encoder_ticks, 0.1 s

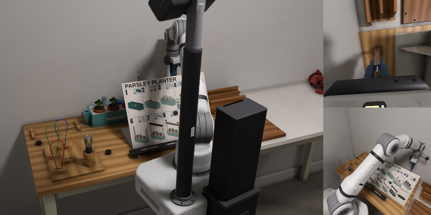R joints 26 44 71 -4 64 76, 647 -309 192, -1 -7 -100, -98 18 -1, 15. Torso joints 554. Base. Camera -875 784 984, 74 -50 -46, -55 -84 3
2349,2549,2853,1998,2773,2912,15,554,0,0,2048

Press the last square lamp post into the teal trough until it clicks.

2346,2528,2834,1999,2812,2908,0,555,0,0,2048
